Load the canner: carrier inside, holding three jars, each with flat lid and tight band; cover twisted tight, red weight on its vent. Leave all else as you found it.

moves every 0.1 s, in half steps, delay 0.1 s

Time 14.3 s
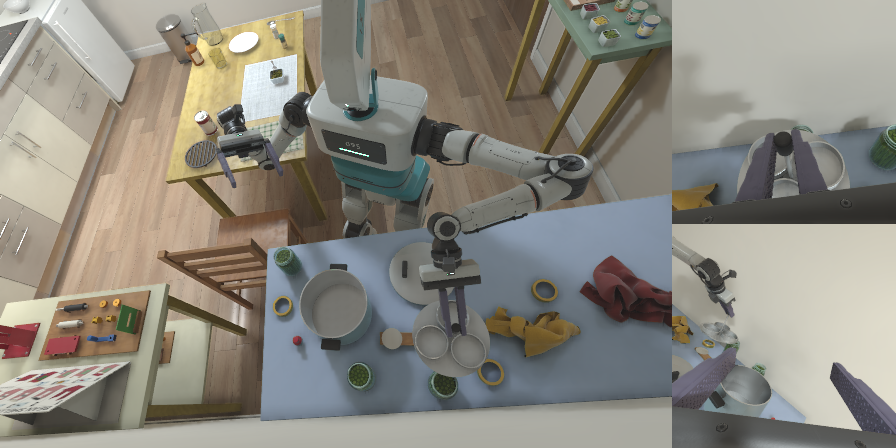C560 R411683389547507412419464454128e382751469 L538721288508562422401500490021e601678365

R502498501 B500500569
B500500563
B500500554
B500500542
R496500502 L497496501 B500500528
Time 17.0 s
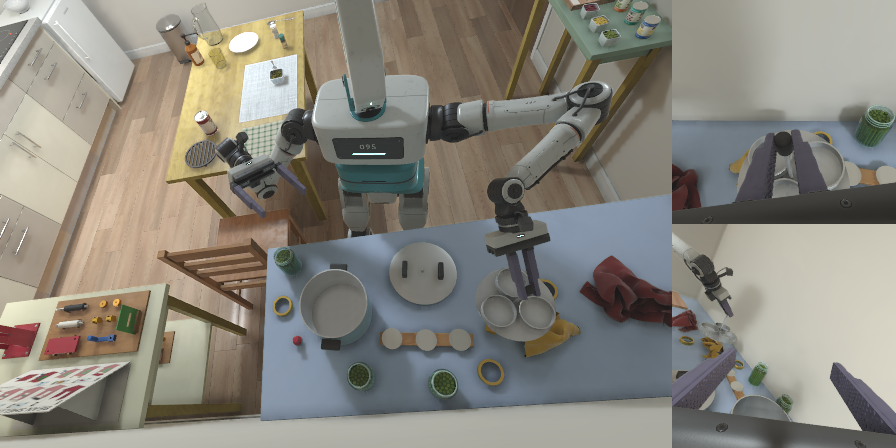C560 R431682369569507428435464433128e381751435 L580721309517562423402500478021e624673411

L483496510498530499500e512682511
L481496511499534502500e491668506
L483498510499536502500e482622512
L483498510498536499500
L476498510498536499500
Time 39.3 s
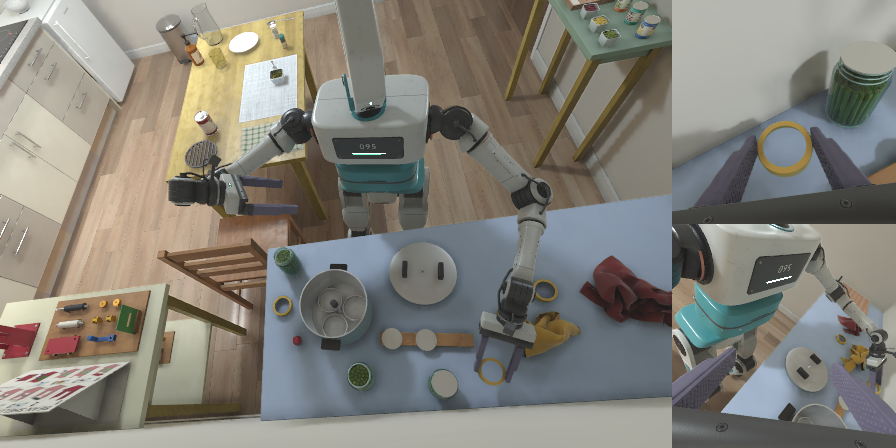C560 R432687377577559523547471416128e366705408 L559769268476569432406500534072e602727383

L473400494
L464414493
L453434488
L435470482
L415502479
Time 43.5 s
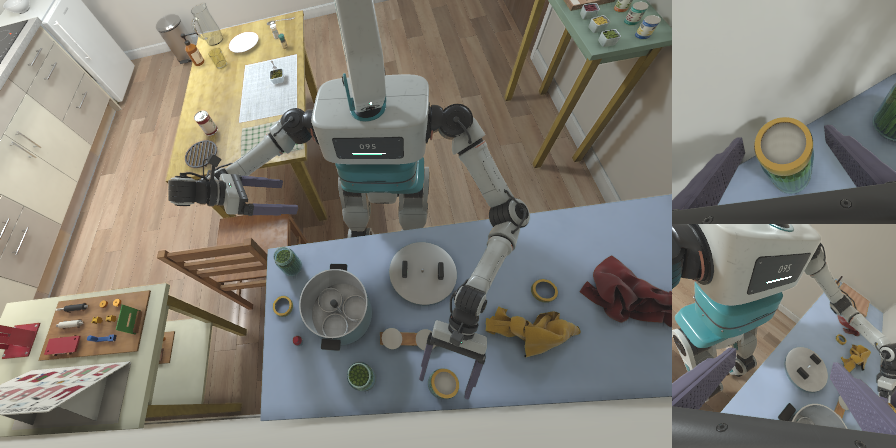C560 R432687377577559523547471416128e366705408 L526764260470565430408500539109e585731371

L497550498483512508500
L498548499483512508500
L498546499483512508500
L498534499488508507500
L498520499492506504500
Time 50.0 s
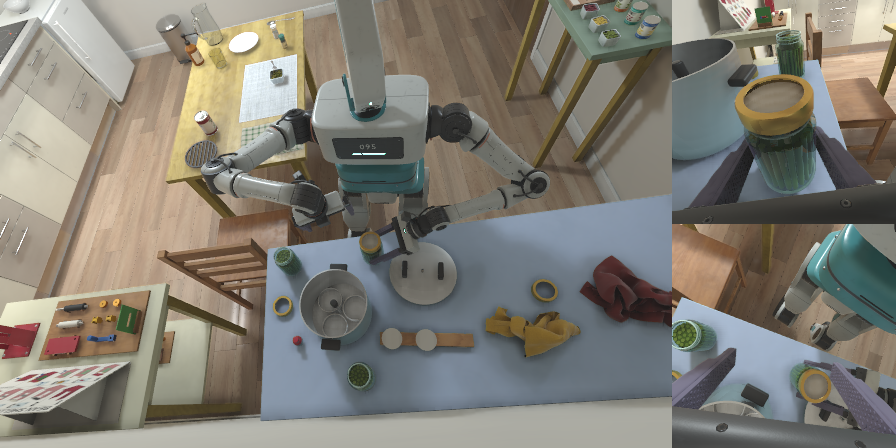C560 R456723374500596528595491530115e389670387 L478774368414549485483500599077e607737400

R542546492486472500500 L502516501
R546552490484472499500 L502514501
R547552491485472497500e532510478 L502510501
R547550491486470495500 L502506501
R547550491484470494500
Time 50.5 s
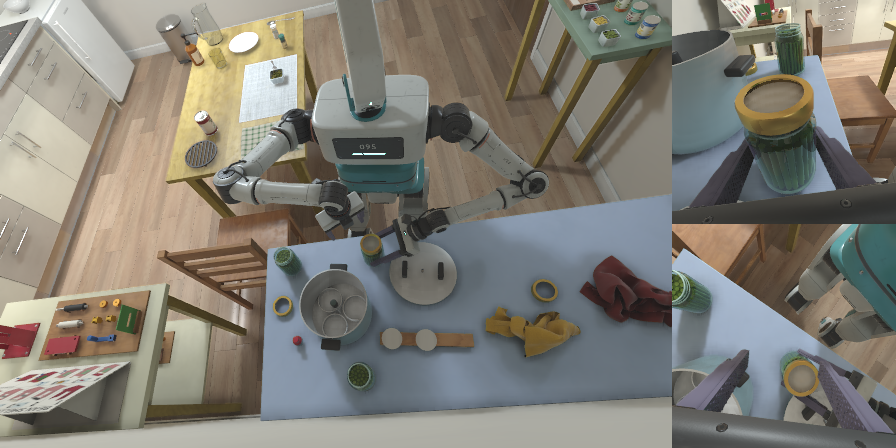C560 R466735372496599516585495552094e397673381 L478778368414549485483500598077e607738401

R547552491486472493500
R546548492486474493500
R542542492487476494500
R532532495492482494500
R521520497493488496500
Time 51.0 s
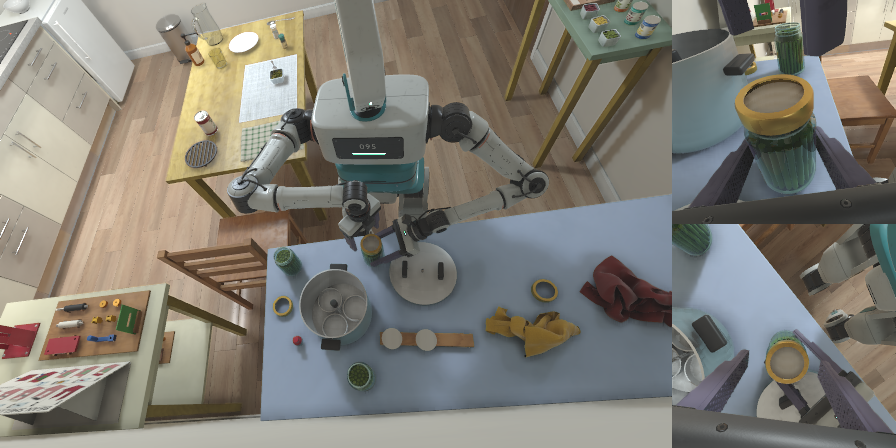C560 R479748369498600502569499573094e405679376 L478779368414549485483500598077e607738401

R508508498497494498500
hold
hold
R500506500
R500512500
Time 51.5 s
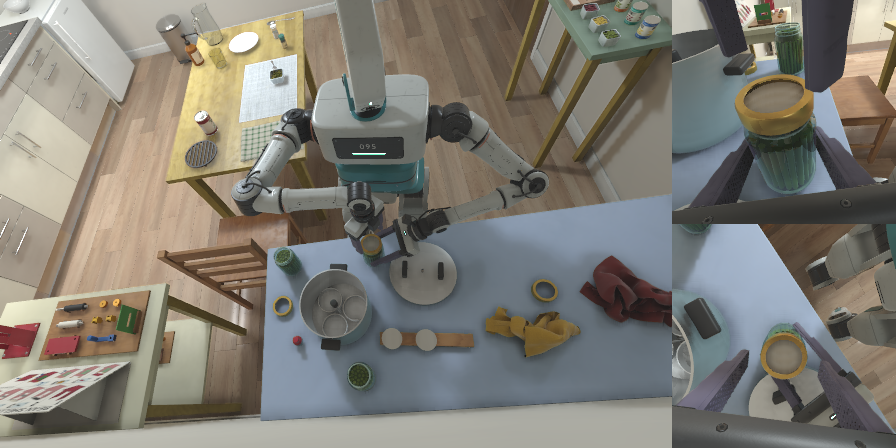C560 R481751369500600500564500576094e406680375 L478779368414549485483500598077e607738401

R499520502
R499528502
R500530500
R502530501
R502524501
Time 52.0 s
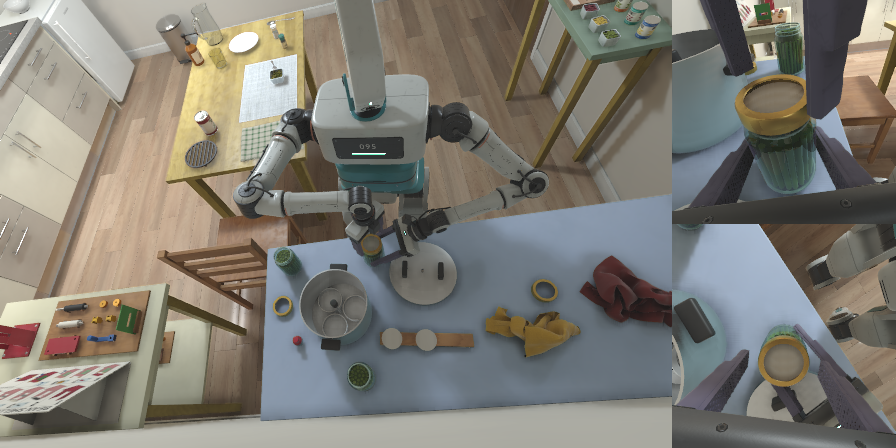C560 R481758369500600500565500576094e407684374 L478779368414549485483500598077e607738401

R500514500
R500506500
hold
hold
R500500500500500500460
R500500500500500500460
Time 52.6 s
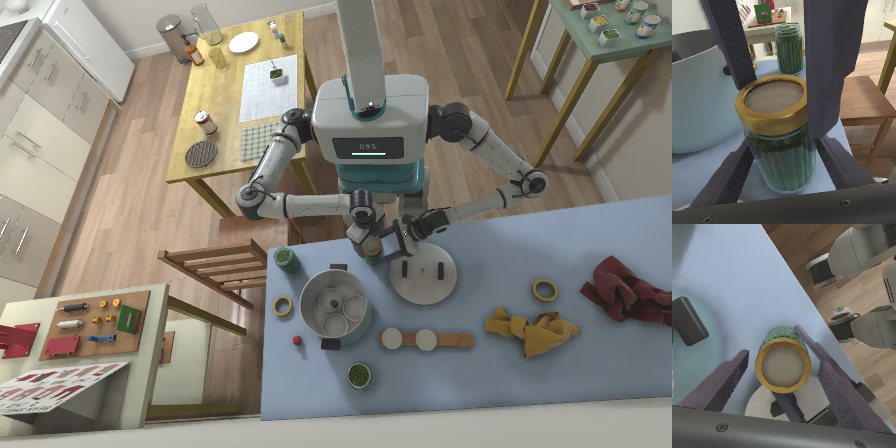C560 R481760369500600500565500576094e407685374 L478779368414549485483500598077e607738401

R500500500500500500460
hold
R500498500500500500460
R502498501500500500490
R502498501500500500490
R500498500500500500490
hold
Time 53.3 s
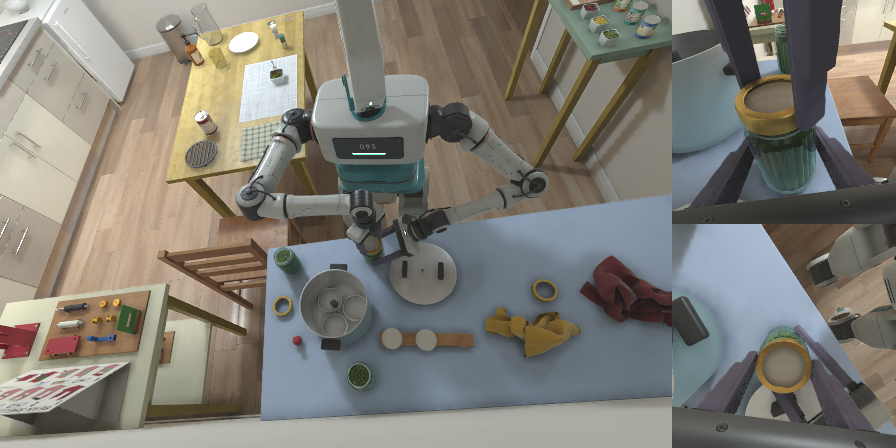C560 R481761369500600500565500576072e407685374 L478779368414549485483500598077e607738401

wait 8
R501498503
hold
hold
hold
R500498500500526500500e499488502
R500498500500556500500
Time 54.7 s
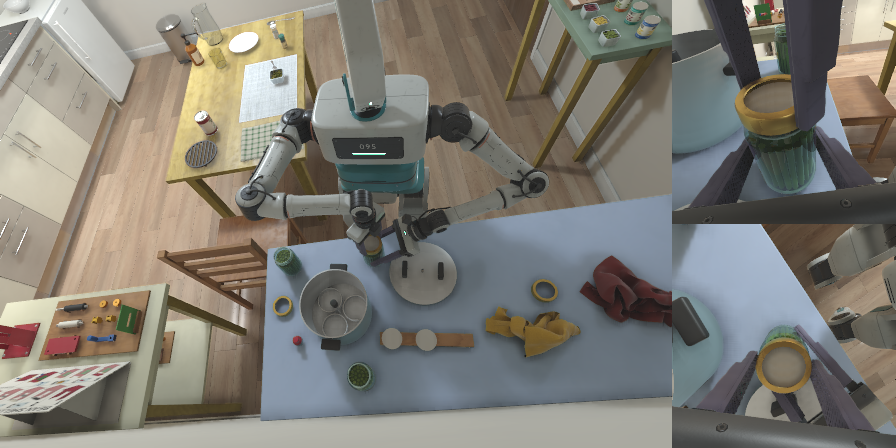C560 R481760369500600500565500576072e407685374 L478779368414549485483500599077e607738401

R500500500500580500500
R500500500500596500500
R500500500500602500500
R500500500500604500500
R500500500500606500500
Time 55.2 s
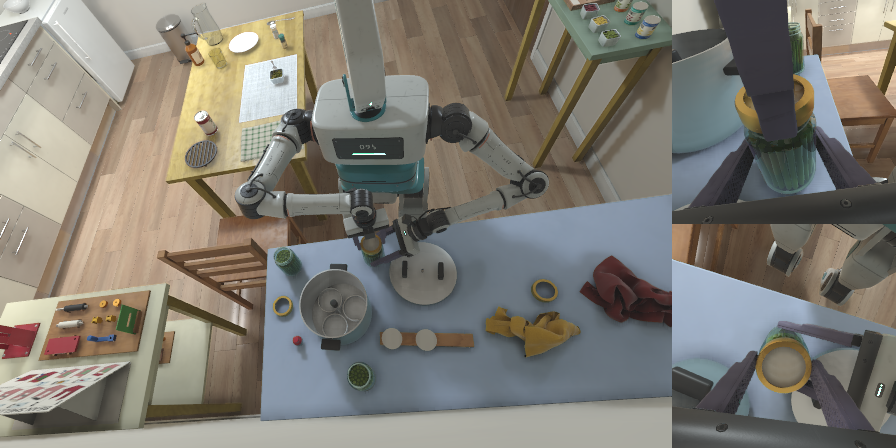C560 R482760369500600500600500501072e407683374 L478779368414549485483500598077e607738401

R499502502500606500500
R497502501500604500500e499488502
R497500501500604500500
R497500501500606500500
R499500502500606500500
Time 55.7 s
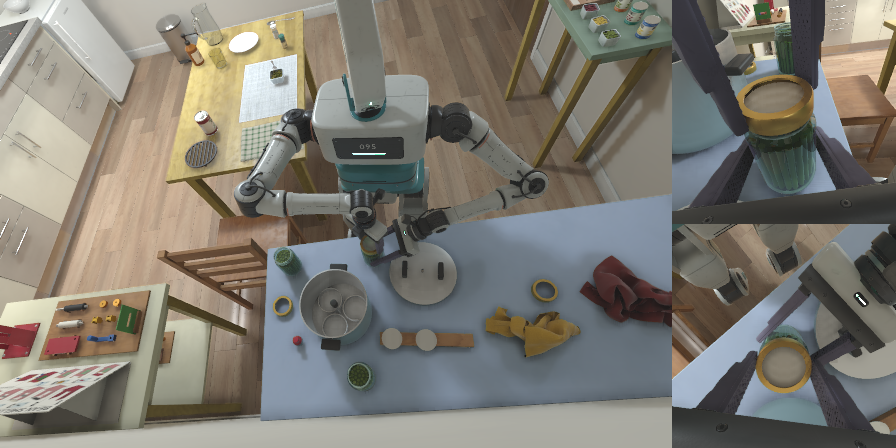C560 R482761369500600500556500417072e407681375 L478779368414549485483500599077e607738401

R499500502499606502500
R499500502499606502500
R497500501500604500500e503486502
R497500501500604500500
R499500502502606501500
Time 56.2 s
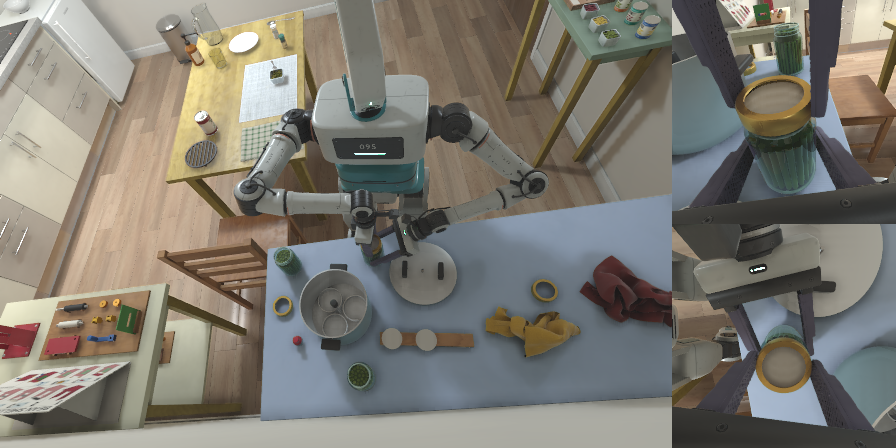C560 R482761369500600500471500404072e408679375 L478779368414549485483501599077e607738401

R499500502502606501500
R498500503499606502500
R498500503499606502500
R498500503502604501500e506484502
R501500503502604501500
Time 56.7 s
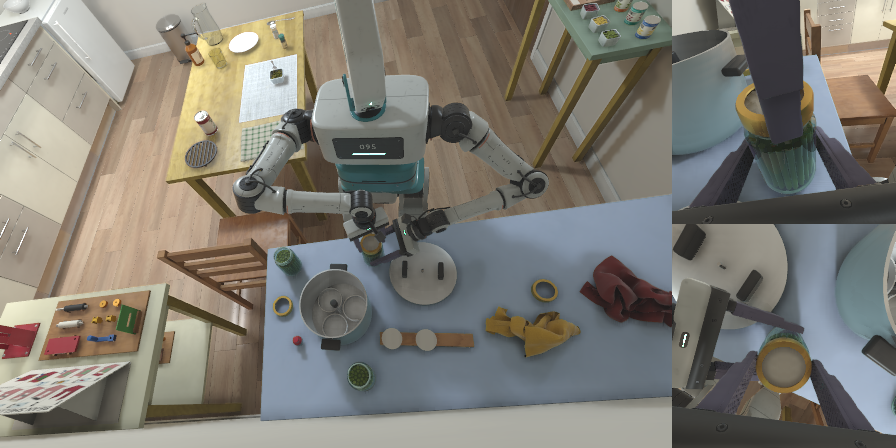C560 R481761369500600500402500482072e408676375 L478779368414549485483501599077e607738401

R501500503502606501500
R501500503502606501500
R501500503500604500500
R501500503500602500500
R501500503502588501500e508482503
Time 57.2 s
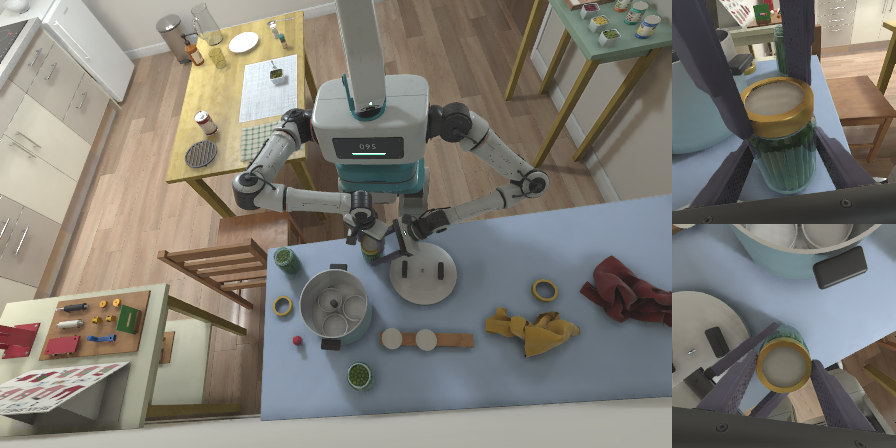C560 R481761369501600500431501572072e409672376 L478779368414549485483500599077e607738401

R501500503502568501500
R501500503500538500500
hold
R501500503502502501500
hold
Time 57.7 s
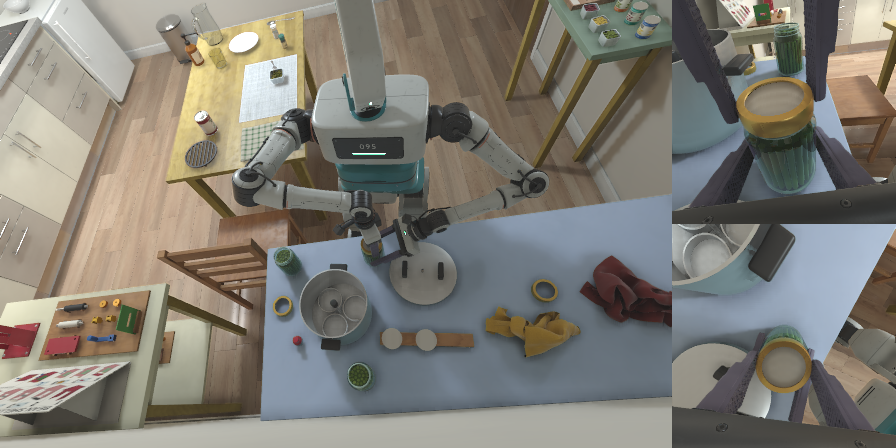C560 R481761369501600500466501594072e410670376 L478779368414549485483500599077e607738401

hold
R501500503500498500510
hold
hold
L501498498502500501500
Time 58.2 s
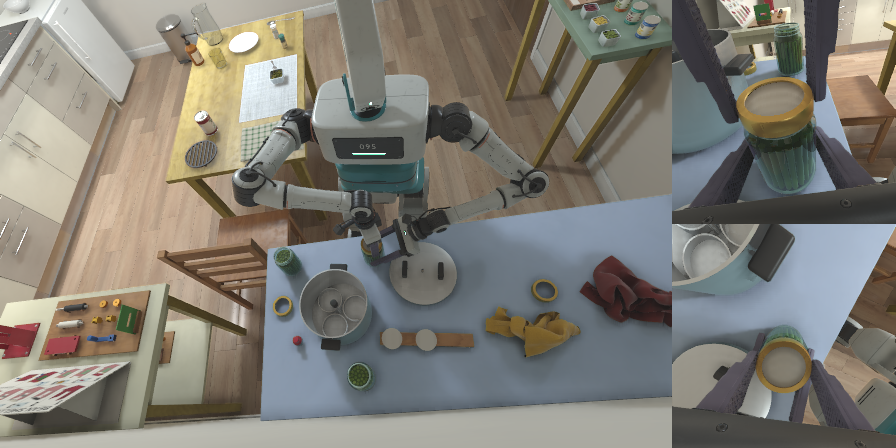C560 R481761369500600500467501594074e410670376 L478779368414549485483500599077e607738401

L500498500
hold
R500498500500496500500
R500498500500476500500
R500500500500450500500
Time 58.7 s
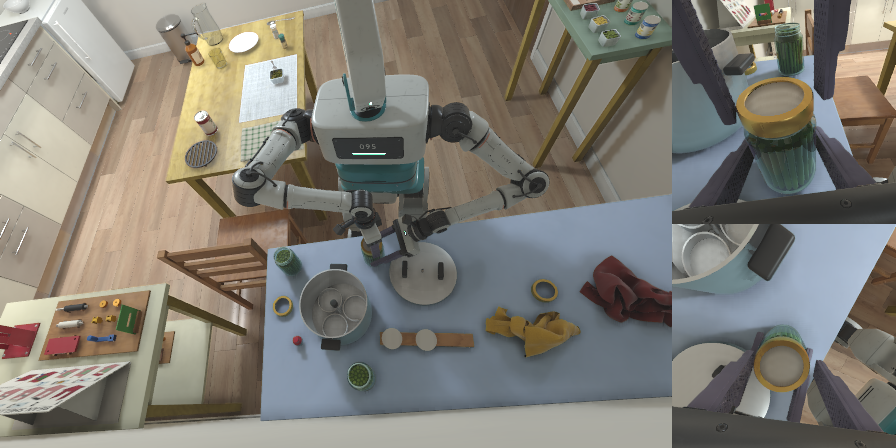C560 R481761369500600500465500594082e410670376 L478779368414548485483500599077e607738401

R500500500500424500500
R498500499500408500500
R498500499500400500500
R500500500500398500500
R500500500500400500500
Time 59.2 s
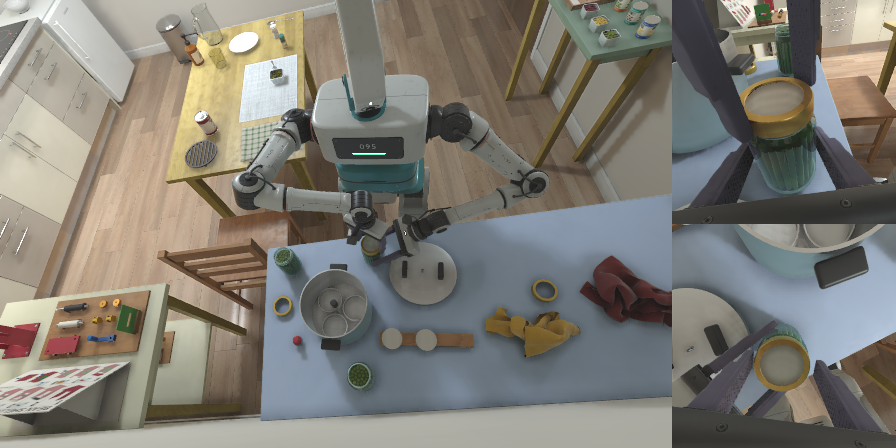C560 R481761369500600500408500539082e409675375 L478779368414548485483500599077e607738401

R500500500500400500500
R500500500500400500500
R500500500500400500500e503502499
R500500500500400500500
R500500500500398500500
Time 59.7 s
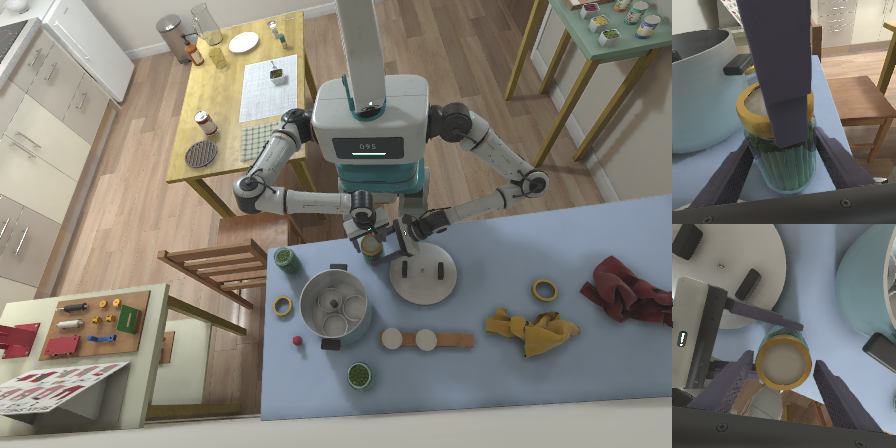C560 R481761369500600501410500456082e408677375 L478779368414548485483500599077e607738401

R500500500500398500500
R500500500500400500500
R500500500500400500500
R500500500500402500500
R500500500500416500500
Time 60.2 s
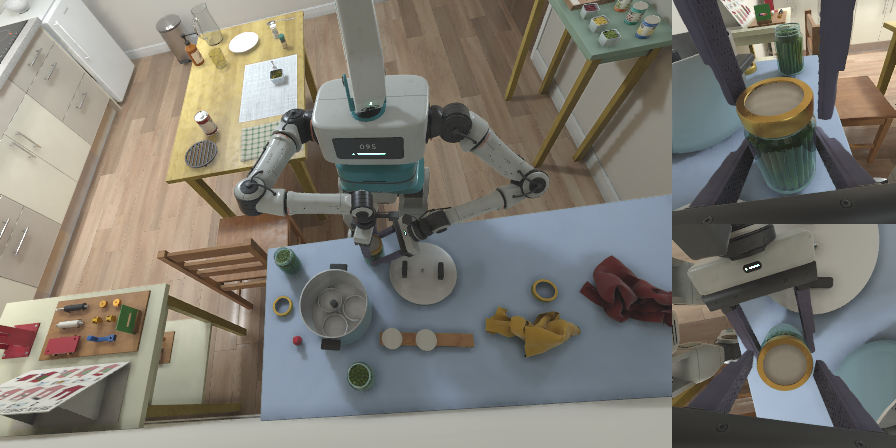C560 R481761369499600500484500401082e408680375 L478779368414548485483500599077e607738401

R500500500500436500500
R500500500500464500500
hold
hold
R500500500500500500460
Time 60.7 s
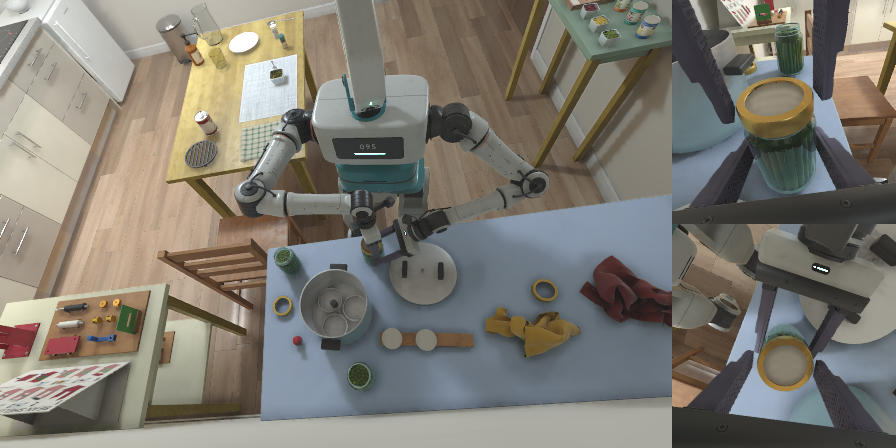C560 R481761369500600500532500405082e408681374 L478779368414548485483500599077e607738401

R500500500500500500460
R500500500500500500460
R499500502500500500460
R501500503500500500490
R501500503500500500490
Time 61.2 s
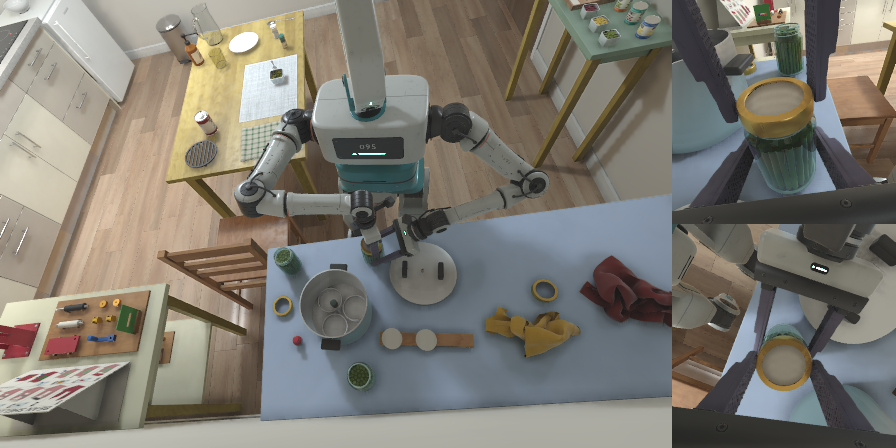C560 R481761369500600499532499405072e408681375 L478779368414549485483500599077e607738401

R501500503500500500490
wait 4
R501500503502528501500e500494500
R501500503500558500500
R501500503500582500500
R499500502501596498500
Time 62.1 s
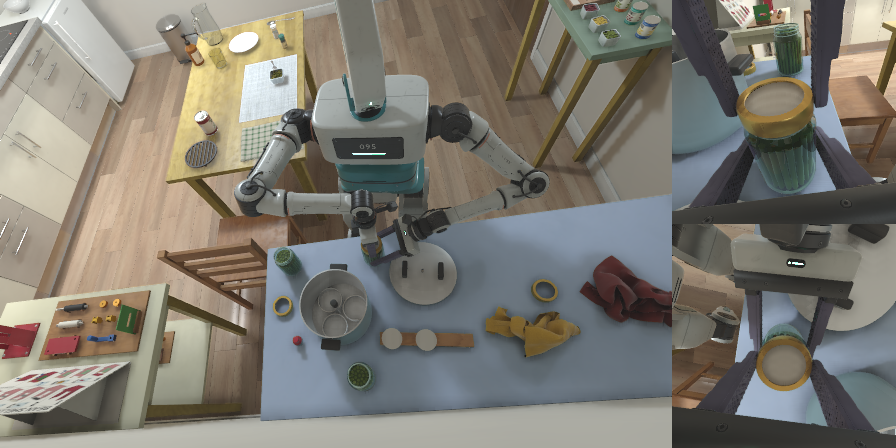C560 R481761369499600499504499400072e408680375 L478779368414548485483500599077e607738401

R500500500501604498500e503486502
R500500500500608500500
R502500501500608500500
R499500502500606500500
R500500500500606500500
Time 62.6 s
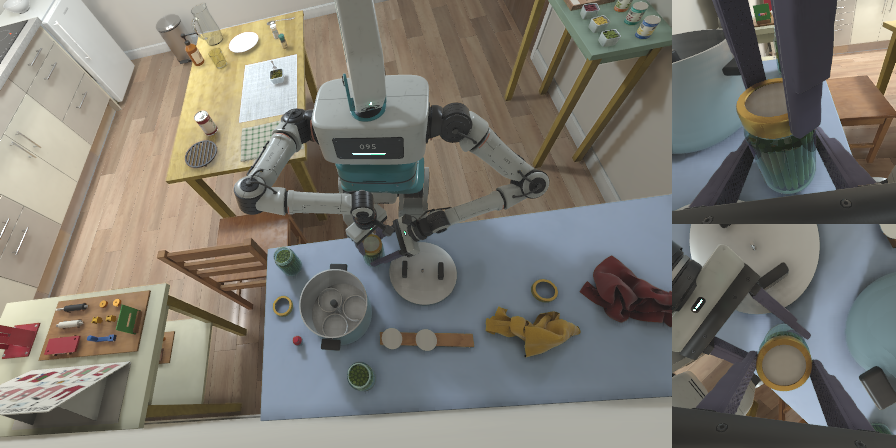C560 R481762369499600500414500450072e409677375 L478779368414549485483500599077e607738401

R500500500500606500500
R500500500500606500500
R499500502500604500500e502480504
R499500502500590500500
R499500502500572500500
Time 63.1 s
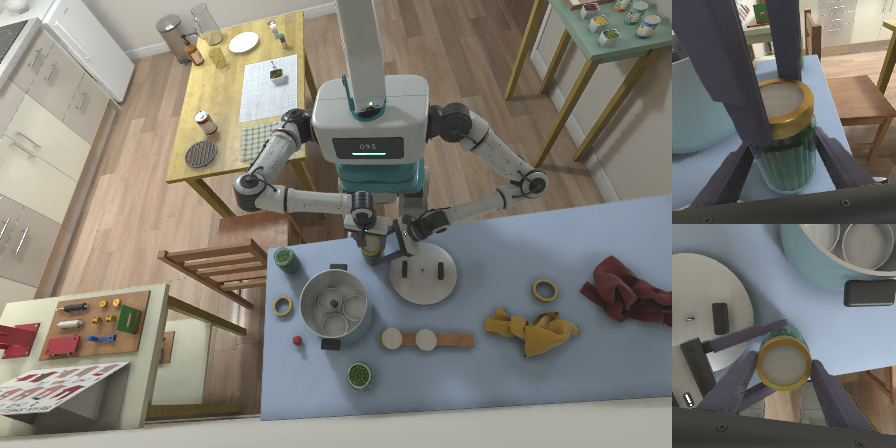C560 R482762369500600501406500534072e409675375 L478779368414549485483500599077e607738401

R499500502500552500500
R497500501500538500500
R497500501500532500500
R497500501500532500500
R499500502500532500500
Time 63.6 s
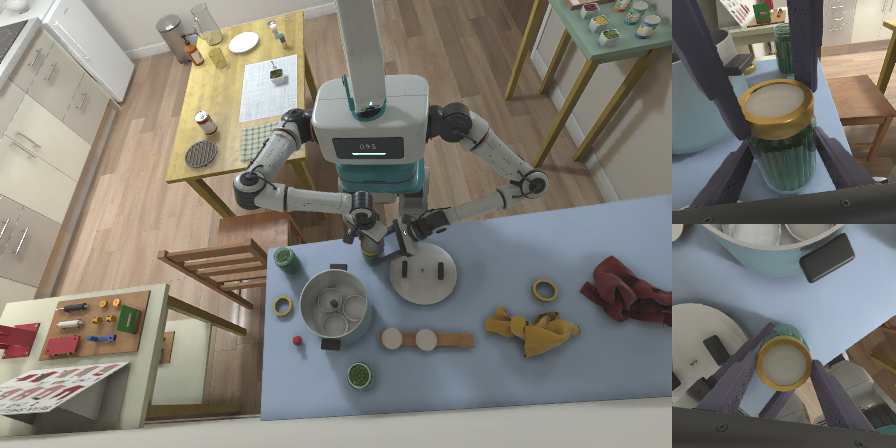C560 R482762369500600501429500571072e410673376 L478779368414549485483500599077e607738401

R499500502499532502500
R499500502499532502500
R497500501500532500500
R497500501500532500500
R497500501500530500500
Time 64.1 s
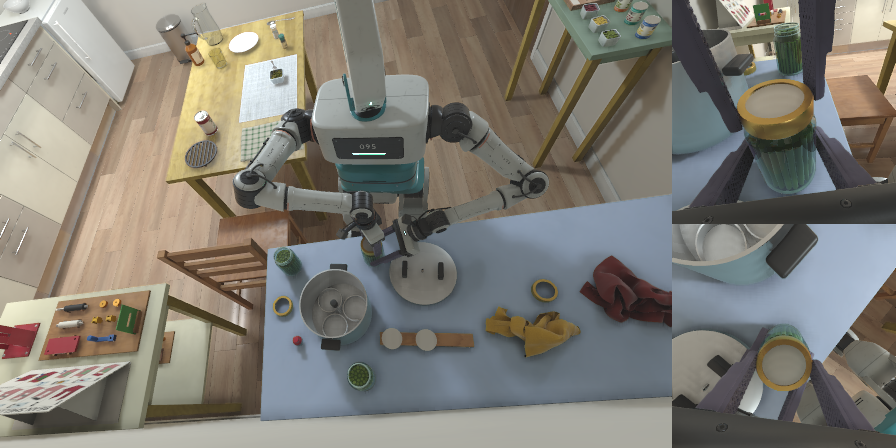C560 R482762369501600501457500590072e410672376 L478779368414549485483500599077e607738401

R497500501499518502500
hold
hold
R500500500500500500500
hold
hold
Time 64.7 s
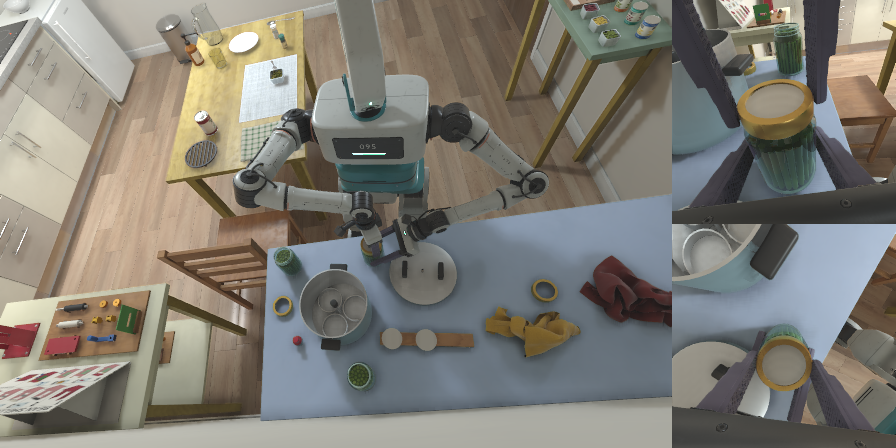C560 R482762369500600501465499594072e410671376 L478779368414549485483500599077e607738401

hold
R500500500500500500500
hold
hold
hold
R500500500500500500510
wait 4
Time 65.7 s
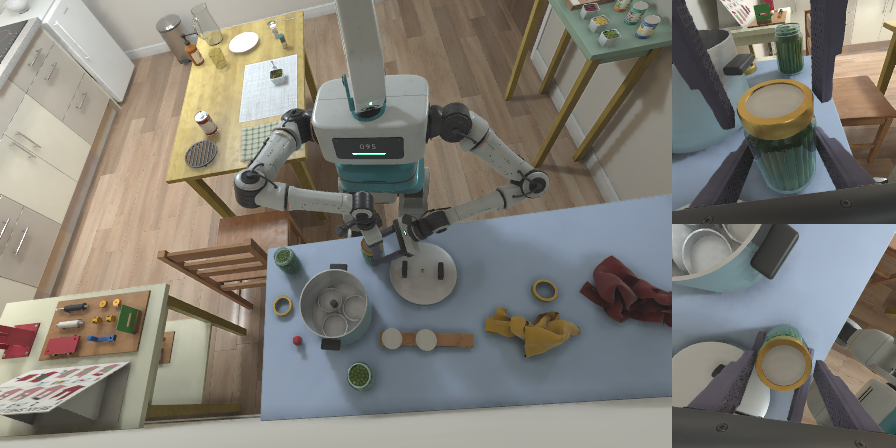C560 R482762369500600501464499593082e411672376 L478779368414548485483500599077e607738401

R499500502498484499500
R496500502498460499500
R497498501500436500500
R500500500500416500500
R500500500500406500500
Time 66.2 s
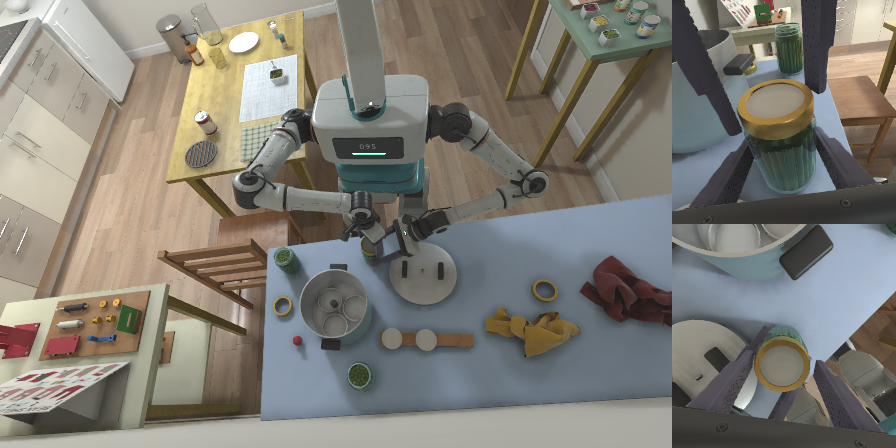C560 R481762369500600500434500575082e409673376 L478779368414548485483500599077e607738401

R500500500500404500500
R500500500500402500500
R500500500500402500500
R500500500500414500500
R500500500500430500500e500500500
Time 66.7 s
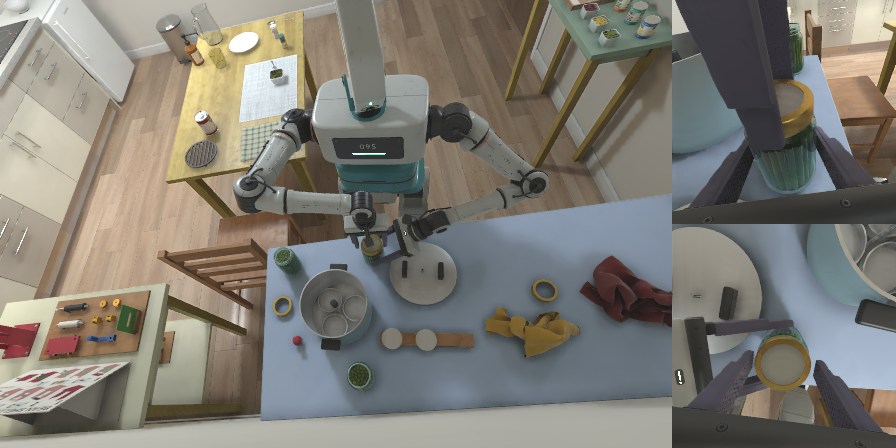C560 R481762369500600501401500487082e408677375 L478779368414548485483500599077e607738401

R500500500500454500500
R500500500500480500500
hold
R500500500498500499460
R502500501500500500460
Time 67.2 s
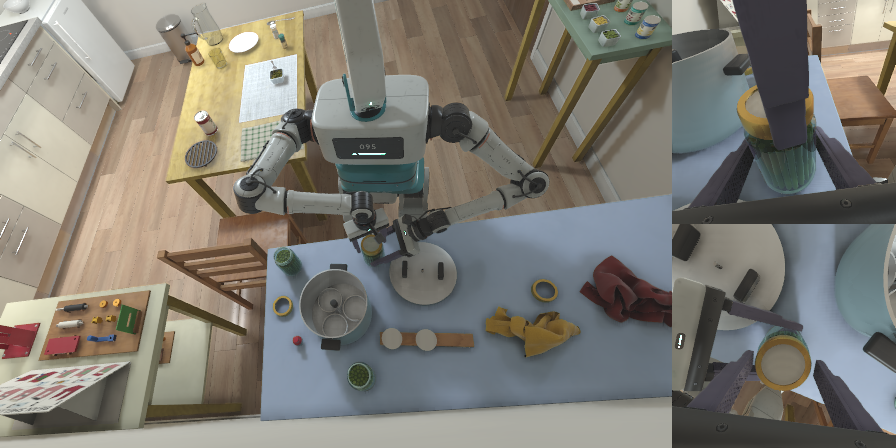C560 R481762369500600500406500466082e408677375 L478779368414548485483500599077e607738401

R500500500500500500460
R500500500
R499500502500502500460
R499500502500502500490
R500500500499500502490
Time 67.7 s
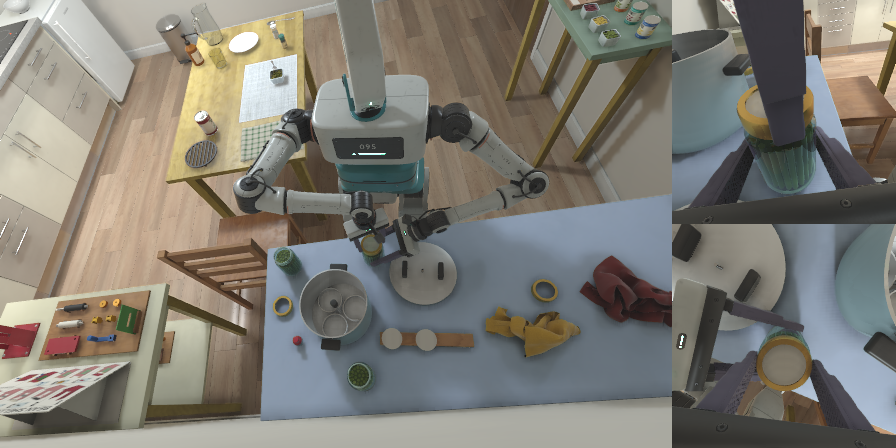C560 R481762369500600500406500467072e408677375 L478779368414548485483500599077e607738401

R500500500499500502490
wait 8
R498502499
hold
hold
R498502499500514500500
R498502499500528500500
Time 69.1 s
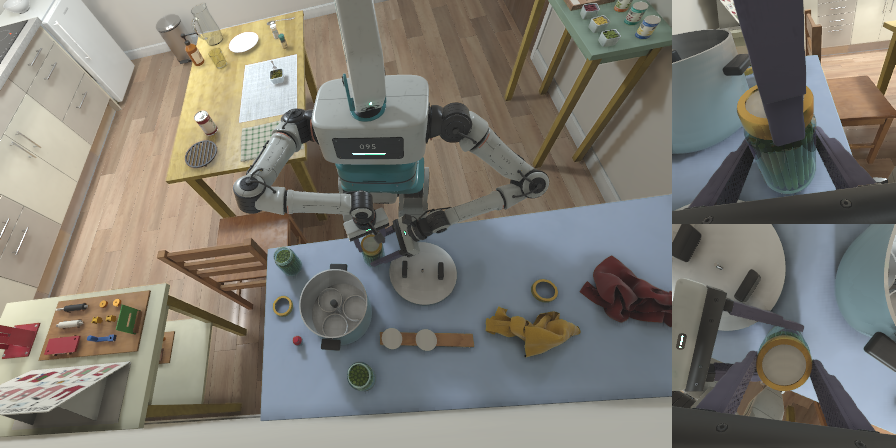C560 R481762369500600500405500468072e408677375 L478779368414548485483500599077e607738401

R498502499499532502500
R498502499499532502500
R497500501500532500500
R497500501500534500500
R498500499501534503500
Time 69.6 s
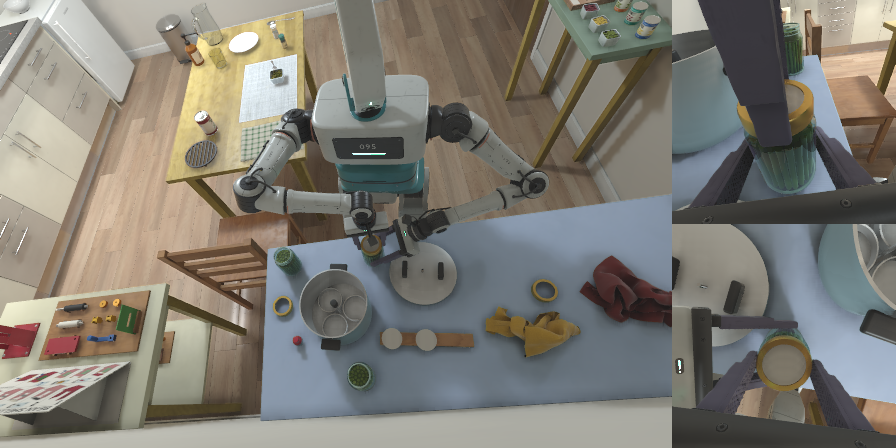C560 R481762369501600500400501497072e408676375 L478779368414549485483500599077e607738401

R498500499501534503500
R498500499500532500500
R497500501500532500500
R497500501499534502500
R499500502499534502500
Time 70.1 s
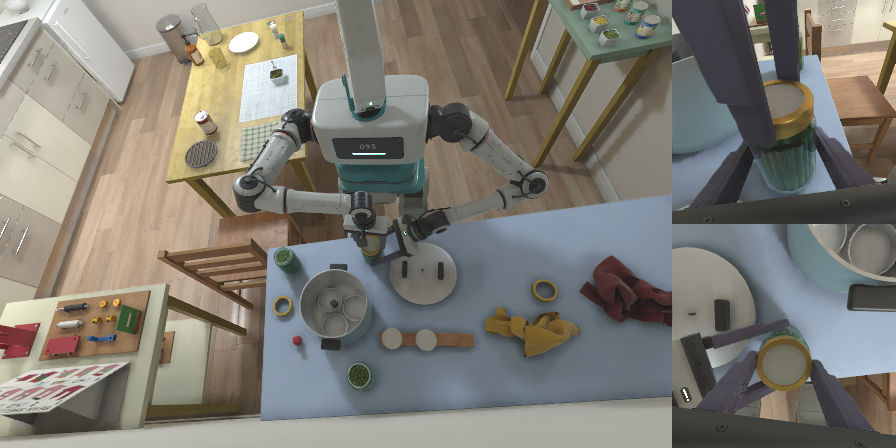C560 R481762369501600500404500527072e409676375 L478779368414549485483500599077e607738401

R498500499500532500500
R498500499502532501500
R497500501502534501500
R497500501499534502500
R500500500500498500500 L501498498500498500500
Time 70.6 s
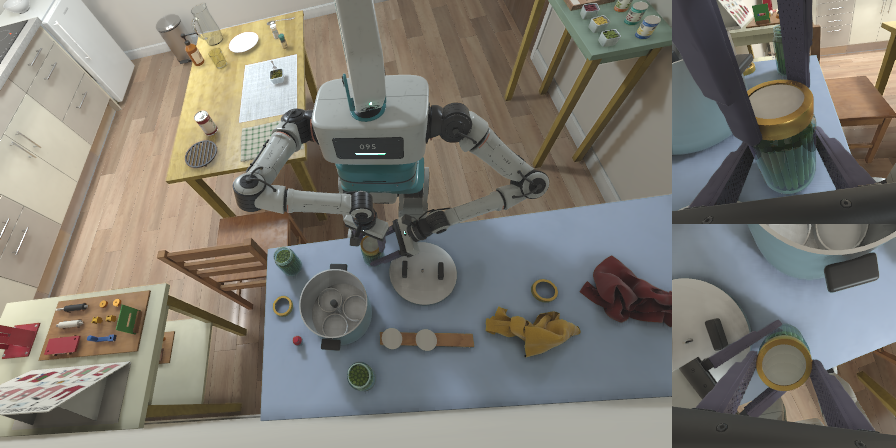C560 R482762369500600501415500552072e409675375 L478779369413549488486500599077e607737399

hold
hold
hold
hold
L499500502500504500531
hold
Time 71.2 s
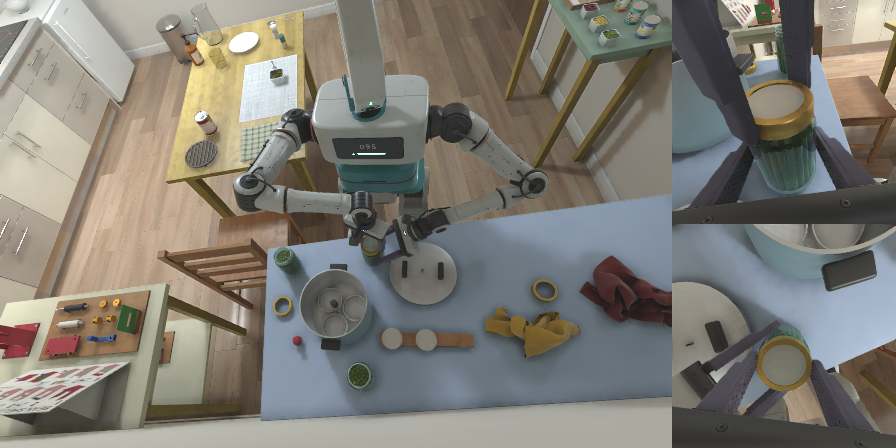C560 R482762369501600500414500551072e409675375 L478779368414549485483500598077e607738401

hold
hold
hold
hold
hold
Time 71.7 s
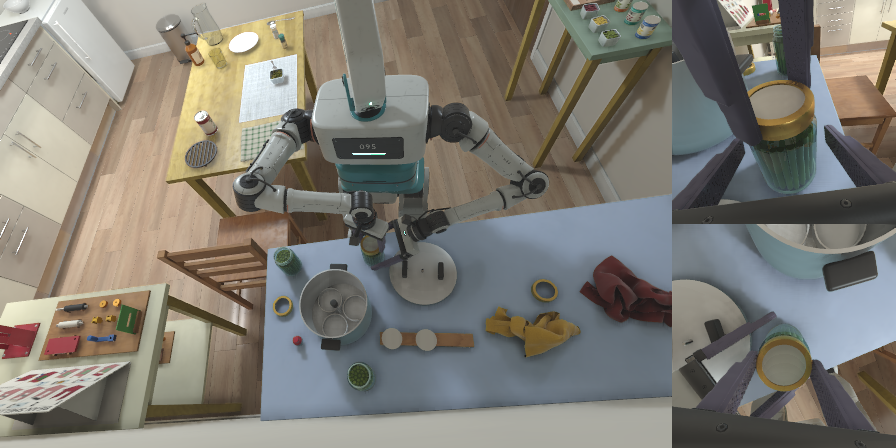C560 R481762369500600500413500550072e409675375 L478779368414549486484500599108e607738401

hold
L508496503
R500498500 L519490503
R500490500 L534480506
R499476497 L546472507500500500475
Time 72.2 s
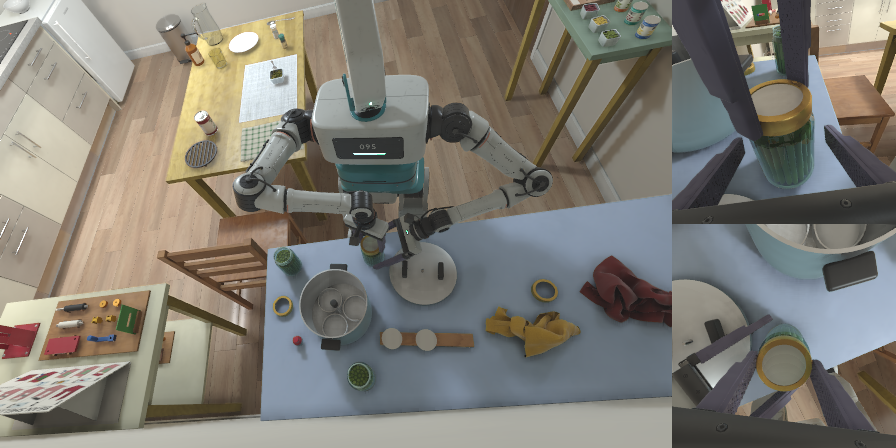C560 R481762369500600501413500550072e409675375 L482776369414549486484500599108e611733402

R498448489 L551470496500498500500
R492426483 L551472479500494500500
R486406474 L549478453501490498500
R482398469 L545480429501486496500
R480396465 L544482414501484496500
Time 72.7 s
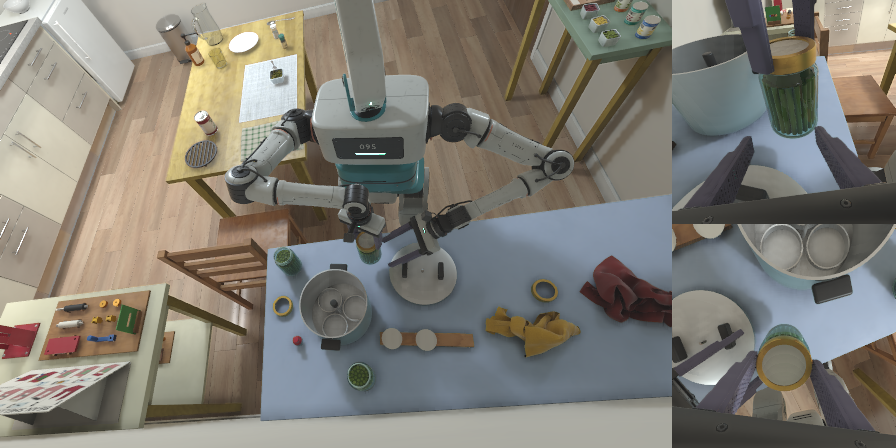C560 R479742364500600501413500550072e405667379 L495769360416550480477500597083e619719403

R480398465 L544484406502482497500
R481398463 L542484405501482496500
R480402462 L538486405502480494500
R474420453 L523494405502480494500
R468444440 L506504405501480496500e472524462
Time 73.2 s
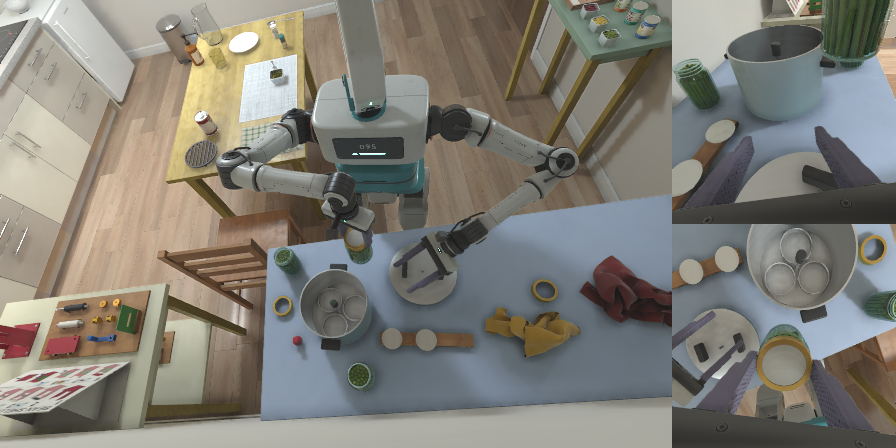C560 R472717353500600501413500550072e404659383 L505766334423554467461499592083e618718399

R461474425 L485518408502480497500e460536452
R453496415 L469528409503482495500
R448508409 L462530409502482494500
R448510409 L461530411501480496500
R451512409 L461530415501480496500
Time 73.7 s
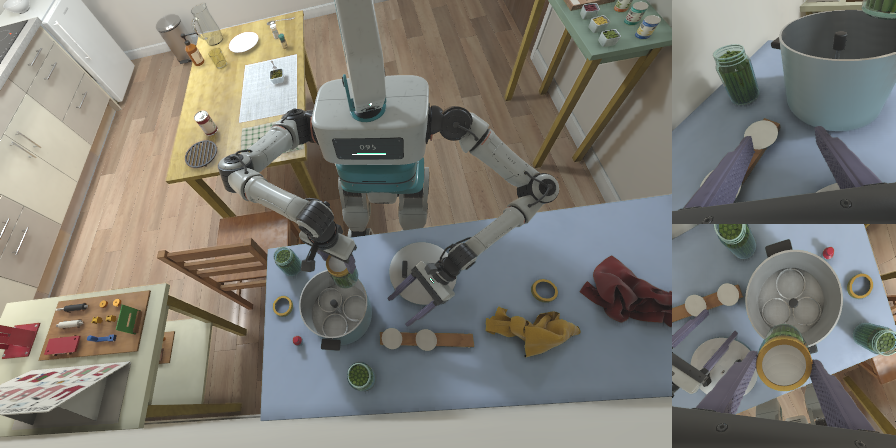C560 R461715333501600502413500550072e405661382 L498771311431558457447499585083e606727388

R451512409 L463526422501482496500
R451512412 L474520442501486498500
R455510417 L484514463501492498500
R468504437 L493506481
R479502459 L498502496498498499500
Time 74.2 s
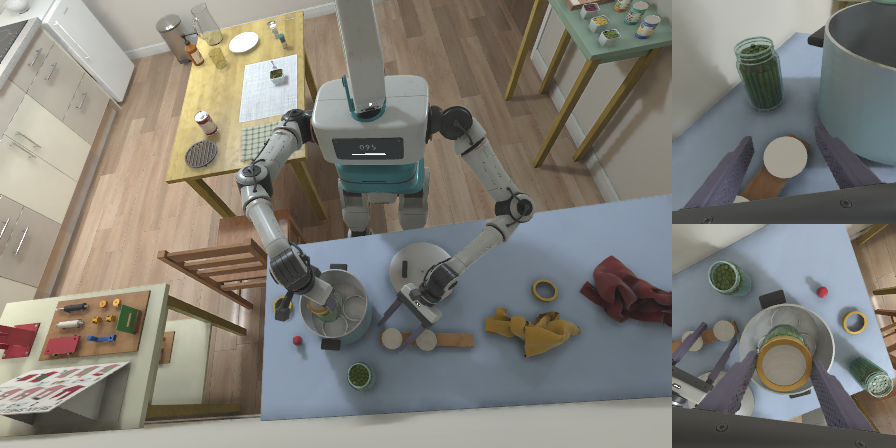C560 R447719308501600502413500550072e418668375 L491777295438561451437499578083e590735377

R491498482
L501498503
hold
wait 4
R502494501
hold
